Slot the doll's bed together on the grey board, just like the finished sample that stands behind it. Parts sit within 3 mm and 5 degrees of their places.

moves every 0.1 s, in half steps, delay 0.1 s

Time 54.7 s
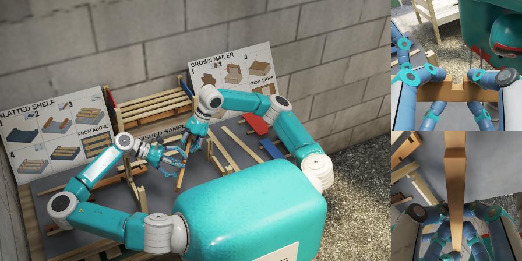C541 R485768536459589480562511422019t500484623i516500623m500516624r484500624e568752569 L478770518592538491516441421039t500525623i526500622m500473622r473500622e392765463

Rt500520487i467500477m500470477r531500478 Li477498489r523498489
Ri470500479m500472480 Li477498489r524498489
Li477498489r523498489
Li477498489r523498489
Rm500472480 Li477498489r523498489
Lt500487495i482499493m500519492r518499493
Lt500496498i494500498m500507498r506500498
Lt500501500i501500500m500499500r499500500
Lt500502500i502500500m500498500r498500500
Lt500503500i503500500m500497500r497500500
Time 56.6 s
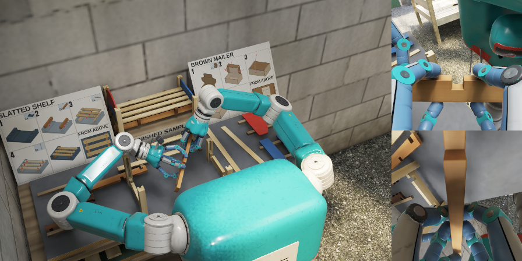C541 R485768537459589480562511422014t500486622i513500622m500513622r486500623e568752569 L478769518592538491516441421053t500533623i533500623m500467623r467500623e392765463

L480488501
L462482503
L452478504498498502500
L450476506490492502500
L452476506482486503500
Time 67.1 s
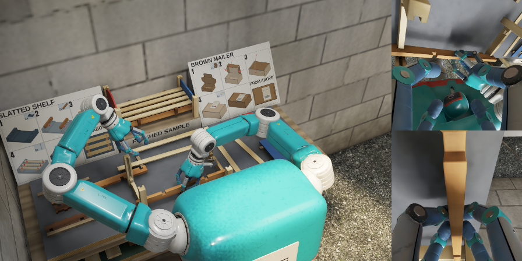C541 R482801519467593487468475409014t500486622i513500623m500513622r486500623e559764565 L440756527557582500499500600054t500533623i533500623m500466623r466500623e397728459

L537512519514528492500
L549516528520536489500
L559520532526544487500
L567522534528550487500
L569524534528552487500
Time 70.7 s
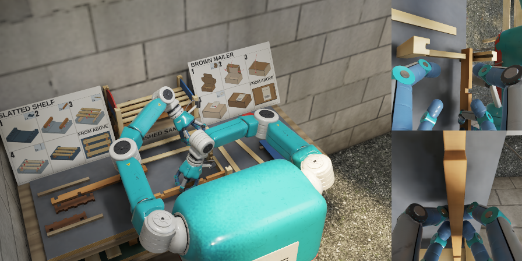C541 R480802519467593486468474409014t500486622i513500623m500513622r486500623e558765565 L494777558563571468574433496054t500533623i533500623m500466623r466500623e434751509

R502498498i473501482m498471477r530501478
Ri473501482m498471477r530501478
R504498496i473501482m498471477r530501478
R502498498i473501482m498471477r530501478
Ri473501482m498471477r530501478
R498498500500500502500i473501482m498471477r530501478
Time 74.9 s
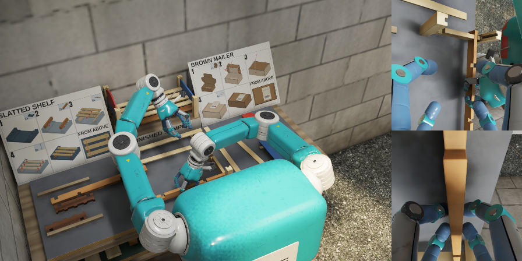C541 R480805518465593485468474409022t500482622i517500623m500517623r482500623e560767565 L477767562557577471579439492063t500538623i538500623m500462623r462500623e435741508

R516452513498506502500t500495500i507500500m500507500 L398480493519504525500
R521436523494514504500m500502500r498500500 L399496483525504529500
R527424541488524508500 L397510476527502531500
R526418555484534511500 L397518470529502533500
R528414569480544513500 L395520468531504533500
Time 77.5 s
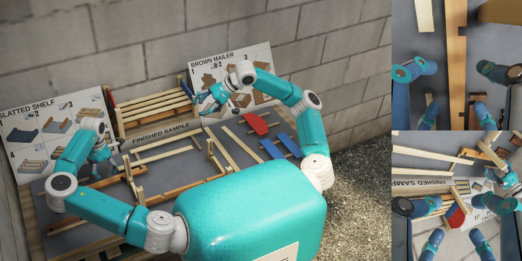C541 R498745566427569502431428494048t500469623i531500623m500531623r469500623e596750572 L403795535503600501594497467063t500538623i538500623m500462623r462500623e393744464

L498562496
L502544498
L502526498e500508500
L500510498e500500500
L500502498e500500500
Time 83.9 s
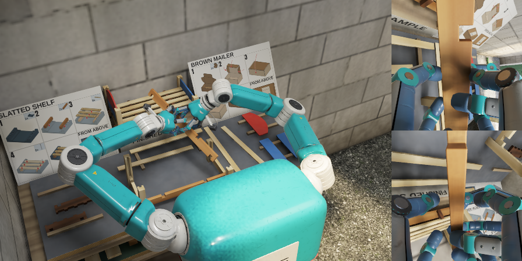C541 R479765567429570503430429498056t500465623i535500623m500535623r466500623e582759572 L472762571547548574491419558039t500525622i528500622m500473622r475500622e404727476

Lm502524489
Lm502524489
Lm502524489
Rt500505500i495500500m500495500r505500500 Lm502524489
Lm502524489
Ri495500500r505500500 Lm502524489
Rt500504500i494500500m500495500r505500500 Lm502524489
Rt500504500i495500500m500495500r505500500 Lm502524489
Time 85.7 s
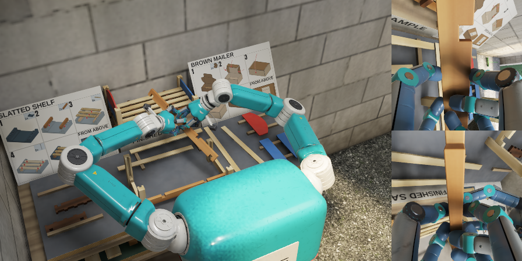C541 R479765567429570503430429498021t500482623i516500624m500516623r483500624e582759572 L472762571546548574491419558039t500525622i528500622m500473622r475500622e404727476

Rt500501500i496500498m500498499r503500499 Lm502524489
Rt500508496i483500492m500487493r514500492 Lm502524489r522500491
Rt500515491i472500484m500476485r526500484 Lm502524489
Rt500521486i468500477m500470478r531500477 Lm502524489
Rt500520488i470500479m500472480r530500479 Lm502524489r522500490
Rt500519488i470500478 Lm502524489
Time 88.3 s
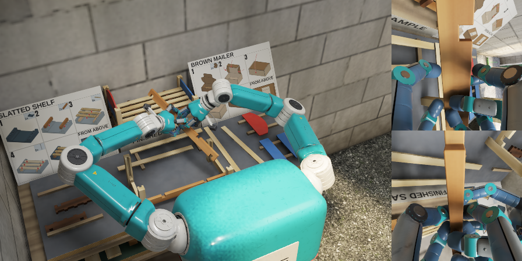C541 R479765567429570503430429498014t500486622i513500623m500513622r486500623e582759572 L472762571547548574491419558052t500533623i533500623m500467623r467500623e404727476

L489486480
L481478469e487488466
L475468461498500502500e486482455
R502496496 L472460455492502506500i501500500
R502492492502494498500i470500479m500472479 L471452457483504515500
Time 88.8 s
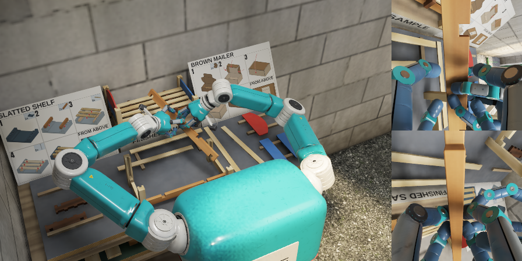C541 R479765567429570503430429498014t500486622i513500623m500513622r486500623e582759572 L468758565546549574492419558053t500533623i533500623m500467623r467500623e402725468

R505486484506486494500 L473448461473508523500
R509476472512474490500 L477442467465512529500
R511468460517462485500 L481438471459514535500
R512462452521452481500 L483434473455514538500
R510468450523448479500 L483436473455514540500
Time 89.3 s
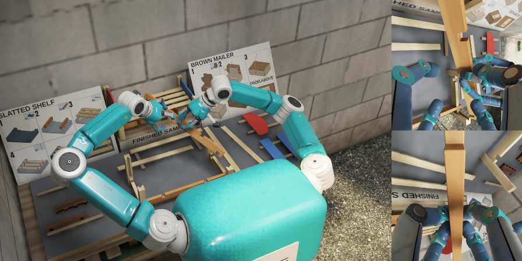C541 R481761561434575496427435479014t500486622i513500623m500513622r486500623e579754572 L461744555539575554513438577053t500533623i534500623m500467623r467500623e405717466

R502478450523446479500 L481440473455514538500
R494492454523446479500 L483444475459512535500
R487506458523446479500 L487456482467508527500
R485514459525446479500 L492468486477506521500
R481524463523448479500e445480474 L494480490488504514500
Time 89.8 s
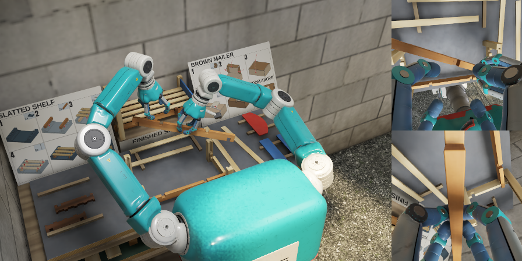C541 R481757550454588486436456436014t500486622i513500623m500513622r486500623e567745568 L457730548518597519536476590053t500533623i534500623m500467623r467500623e422705478

R479538471519456483500e453490478 Le514492504
R475556481514466486500 L498498498498500502500
R472576493510478492500
R472594499506488496500 L502500498
R474596505
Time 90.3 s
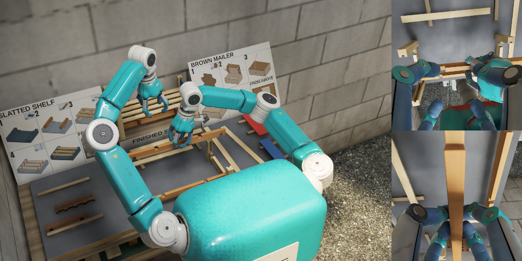C541 R476769543474596488463479409014t500486622i513500623m500513622r486500623e555745563 L456727546511599509539487591053t500533623i534500623m500467623r467500623e426703480

R482586505
R490570502500500500500
R494548500
R498530500i471500480
R500514500
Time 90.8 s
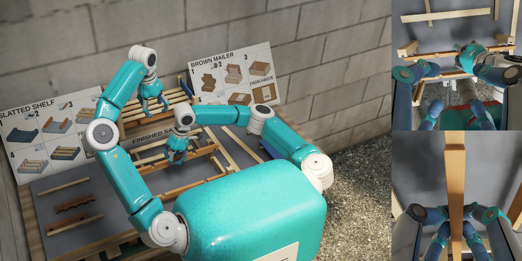C541 R470793544476597489466481408014t500486622i513500623m500513622r486500623e553758562 L456728546511599509539487591053t500533623i534500623m500467623r467500623e426703480

hold
hold
hold
R502500498
R502504498500502500500
R502508498
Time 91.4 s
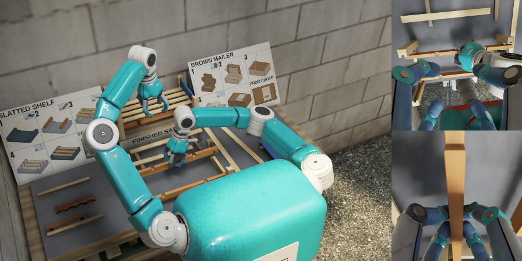C541 R470796544476596489466481408014t500486622i513500623m500513622r486500623e553759562 L456728546511599509539487591053t500533623i534500623m500467623r467500623e426703480

R502506496500502502500
R502502496
R502500498
hold
R500498500
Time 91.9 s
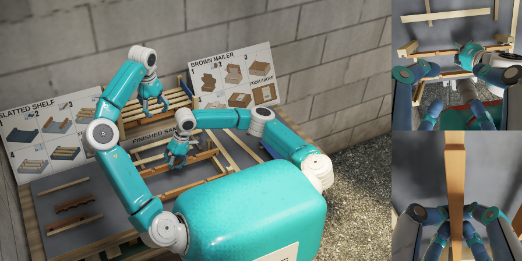C541 R470798544475596489465480408014t500486622i513500623m500513622r486500623e554761563 L456728546511599509539487591053t500533623i534500623m500467623r467500623e426703480

R500498502
hold
R500500498
R500500496
R502498494
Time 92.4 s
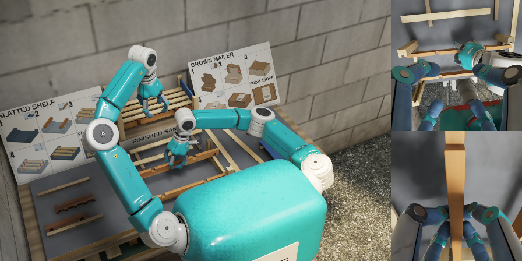C541 R470798544475596489465480408014t500486622i513500623m500513622r486500623e554761563 L456728546511599509539487591053t500533623i534500623m500467623r467500623e426703480

R502498496
hold
R500500502
hold
R500498500
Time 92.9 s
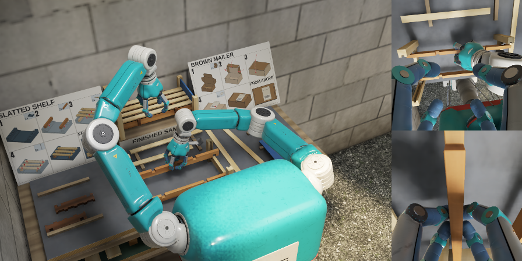C541 R470799544475596489465480408014t500486622i513500623m500513622r486500623e554761563 L456728546511599509539487591053t500533623i534500623m500467623r467500623e426703480

R500498498
R502500496
R502504496
R500506498
R500506498
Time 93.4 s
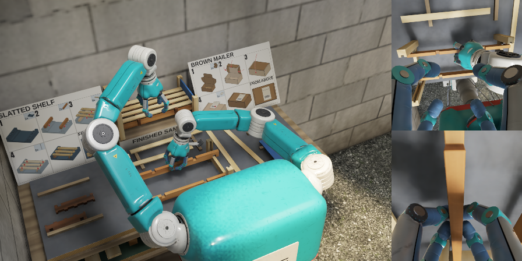C541 R470800544475596489465480408014t500486622i513500623m500513622r486500623e554762563 L456728546511599509539487591053t500533623i534500623m500467623r467500623e426703480

R500504498
R500502496
hold
hold
R502500502
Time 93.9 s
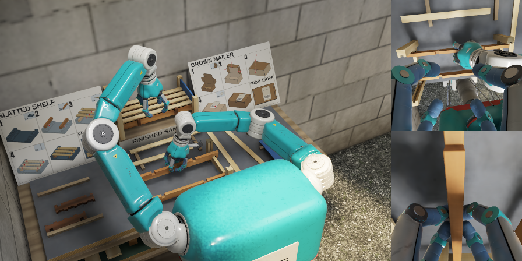C541 R470802544475596489465480408014t500486622i513500623m500513622r486500623e554763563 L456728546511599509539487591053t500533623i534500623m500467623r467500623e426703480

R504500504
hold
R502500500
R500502496i472501481
R498502494i472501481m499471478
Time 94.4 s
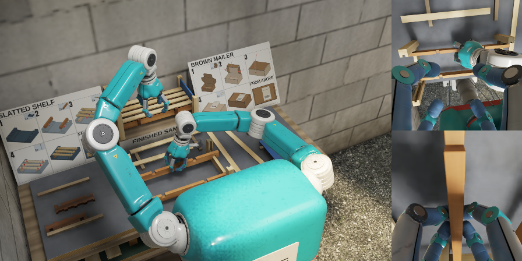C541 R470802544475596489465480408014t500486622i513500623m500513622r486500623e554763563 L456728546511599509539487591053t500533623i534500623m500467623r467500623e426703480

R500496498
R502496500
hold
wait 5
R500494498
R500492498
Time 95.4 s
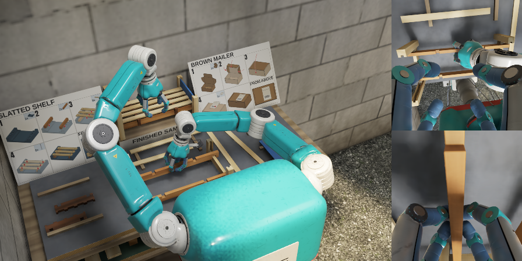C541 R470802544475596489465480408014t500486622i513500623m500513622r486500623e554763563 L456728546511599509539487591053t500533623i534500623m500467623r467500623e426703480

R500490498
R502490498
R502490498
R500490498
R500492498
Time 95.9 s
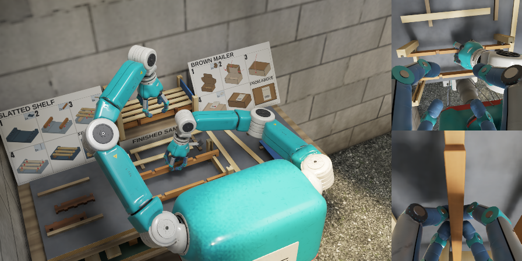C541 R470800544475596489465480408014t500486622i513500623m500513622r486500623e554762563 L456728546511599509539487591053t500533623i534500623m500467623r467500623e426703480

hold
hold
L502500494504508500500
L506504490508516502500
L508510486516528505500
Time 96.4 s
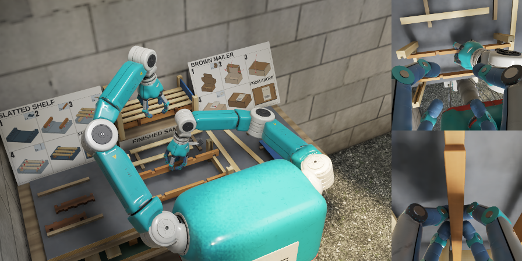C541 R470800544475596489465480408014t500486622i513500623m500513622r486500623e554762563 L456728545511599511543485589053t500533623i534500623m500467623r467500623e425704480

L511516482520540505500
L513520478524550505500
L515522478528554505500
L515522478528554505500
L515522476528556505500
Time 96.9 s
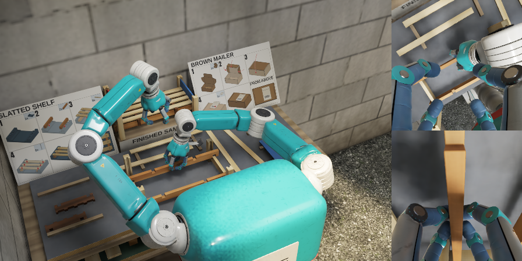C541 R470800544475596489465480408014t500486622i513500623m500513622r486500623e554762563 L460734541513595528576472559053t500533623i534500623m500467623r467500623e416707473

L515524476528556505500e461524465
L515524476528556505500
L515522476528556507500
L515522476528556507500
L515524476528556505500
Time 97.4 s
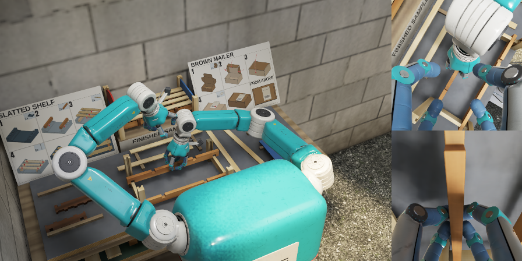C541 R470800544475596489465480408014t500486622i513500623m500513622r486500623e554762563 L464740536525587542595470505053t500533623i534500623m500467623r467500623e406714464

L513524478528554505500
L513522478528554505500e473532471
L515522478528556505500
L515522478530558505500
L515522480530556505500
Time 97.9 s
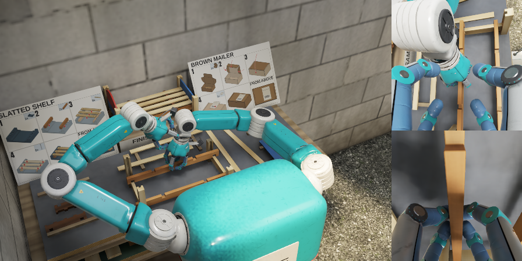C541 R470800544475596489465480408014t500486622i513500623m500513622r486500623e554762563 L468747531543577547585483450053t500533623i534500623m500467623r467500623e398724457

L513522480528556505500
L515524478528556507500
L515522478530556507500e488532494
L515522480530554505500
L513520482526550505500
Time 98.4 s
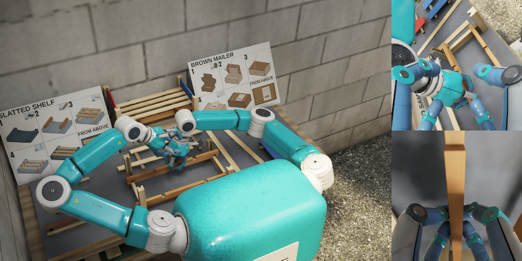C541 R470800544475596489465480408014t500486622i513500623m500513622r486500623e554762563 L472754526561569539548507413053t500533623i534500623m500467623r467500623e393734454

L511518484524546505500
L508510488518534505500
L506506492512522502500
L504502494
Ri472501482m499471478r530501479
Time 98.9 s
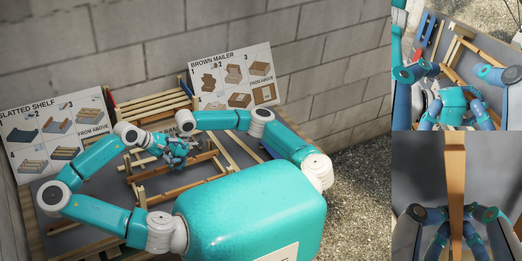C541 R470800544475596489465480408014t500486622i513500623m500513622r486500623e554762563 L474758523570566529518524405053t500533623i534500623m500467623r467500623e392742455

Ri472501482m499471478r530501479
Ri472501482m499471478r530501479
Ri472501481m499471477r530501478
R498496498498500500500
R496498496496500500500
R496500496
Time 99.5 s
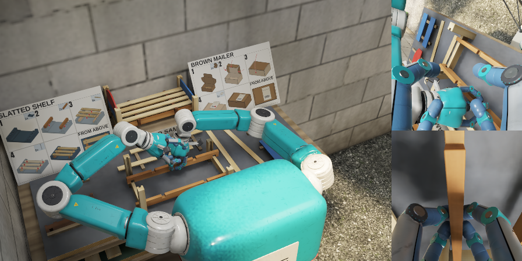C541 R470800544475596489465480408014t500486622i513500623m500513622r486500623e554762563 L474758523570566529518524404053t500533623i534500623m500467623r467500623e391742455

R498502498i472501481m499471477r530501478
R498502498i472501481m499471477r530501478
R498500500i472501481m499471477r530501478
R500500498i472501481m499471477r530501478
R504500496i472501481m499471477r530501478
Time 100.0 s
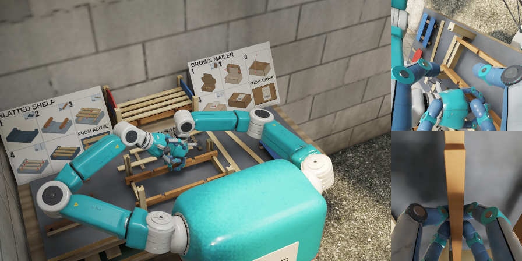C541 R469801544475596487465479409014t500486622i513500623m500513622r486500623e553763562 L474758523570566529518524405053t500533623i534500623m500467623r467500623e391742455

Ri472501481m499471477r530501478
R504498496i472501481m499471477r530501478
R502500496i472501481m499471477r530501478
R500500498i472501481m499471477r530501478
R498500500i472501481m499471477r530501478
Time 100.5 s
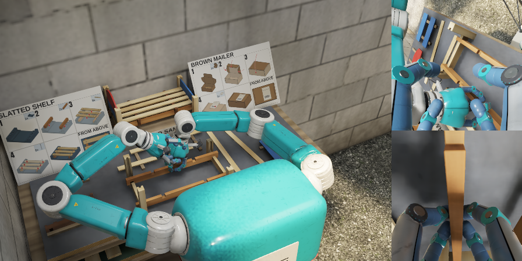C541 R470801543475596487465479409014t500486622i513500623m500513622r486500623e553763562 L474758523570566529518524404053t500533623i534500623m500467623r467500623e391742455

R496498502i472501481m499471477r530501478
R500498500i472501481m499471477r530501478
R502500498i472501481m499471477r530501479
R504500496i472501481m499471477r530501479
R506500494i472501481m499471477r530501478
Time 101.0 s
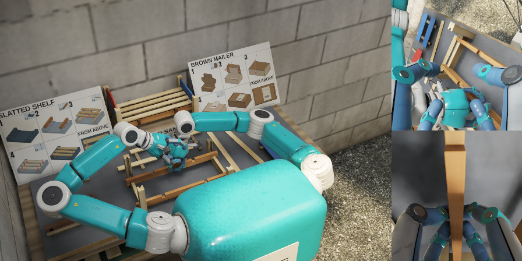C541 R469802544475596487465479409014t500486622i513500623m500513622r486500623e553763562 L474758523570566529518524405053t500533623i534500623m500467623r467500623e391742455

R504500498i472501481m499471478r530501479
R500500500i472501481m498471478r530501479
R498498502i472501481m498471478r530501479
R498498504i472501481m498471478r530501479
R500498500i472501481m498471478r530501479
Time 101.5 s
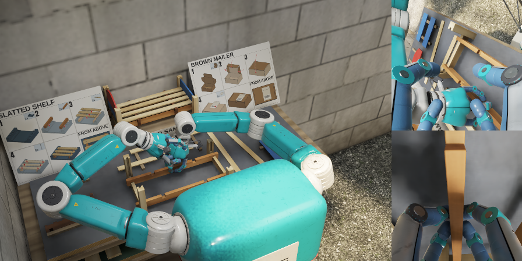C541 R470802544475596487465479409014t500486622i513500623m500513622r486500623e554764562 L474758523570566529518524405053t500533623i534500623m500467623r467500623e391742455

R504500496i472501481m498471478r530501479
R506500494i472501481m498471478r530501479
R506500494i472501481m498471478r530501479
R502500498i472501481m498471478r530501479
R498500500i472501481m498471478r530501479
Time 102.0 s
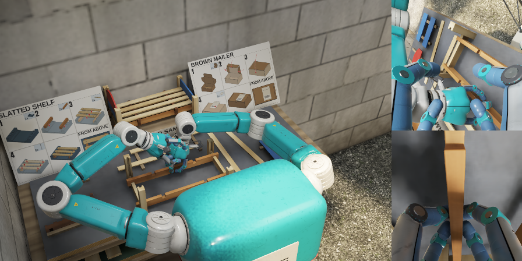C541 R470803544475596487465479409014t500486622i513500623m500513622r486500623e554764563 L474758523570566529518524404053t500533623i534500623m500467623r467500623e391742455

R496500502i472501481m498471478r530501479
R496498504i472501481m498471478r530501479
R500498500i472501481m498471478r530501479
R502498496i472501481m498471478r530501479
R506500494i472501481m498471478r530501479
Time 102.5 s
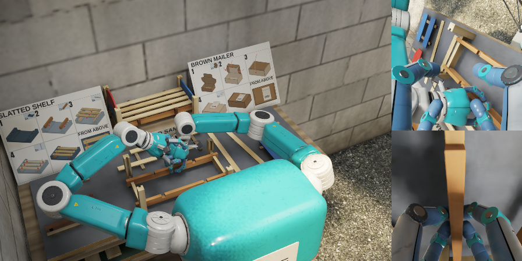C541 R470804544475596487465479409014t500486622i513500623m500513622r486500623e554765562 L474758523570566529518524405053t500533623i534500623m500467623r467500623e391742455

R506500492i472501481m498471478r530501479
R502500496i472501481m498471478r530501479
R498500502i472501481m498471478r530501479
R498502502i472501481m498471478r530501479
R500504500i472501481m498471478r530501479
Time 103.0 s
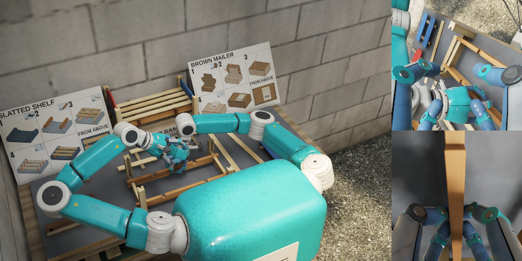C541 R470804544475596487465479409014t500486622i513500623m500513622r486500623e554765562 L474758523570566529518524405053t500533623i534500623m500467623r467500623e391742455

R500506498500500498500i472501481m498471477r530501479
R500504498i472501481m498471477r530501479
Ri472501481m498471477r530501479
R500502500i472501481m498471477r530501479
Ri472501481m498471477r530501479
Rt500518489i472501481m498471477r530501479
R500498500i472502481m498471477r530501479
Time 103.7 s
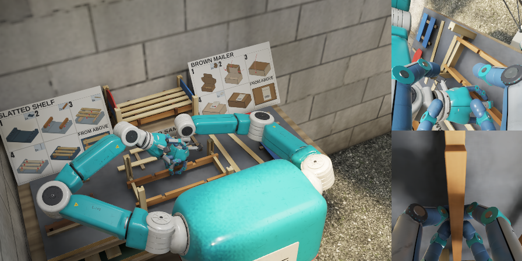C541 R470805544476596487465479409014t500486622i513500623m500513622r486500623e554766562 L474758523570566529518524405053t500533623i534500623m500467623r467500623e391742455

Ri472502481m498471477r530501479
Ri472502481m498471477r530501479
Ri472502481m498471477r530501479
Ri472502481m498471477r530501479
Ri472502481m498471477r530501479
Ri472502481m498471477r530502479
Ri472502481m498471477r530502479
Rt500517490i473502482m498472479r529501480 Lt500502500i501500500m500499500r498500500
Rt500508496i486501493m499485492r515501492 L492500498500498502500t500509500i509500500m500491500r491500500
Rt500499500i500500501m500500501r500500501 L478504495498492506500r491500500
Rt500498500i502500500m500502500r498500500 L456510491496480510500
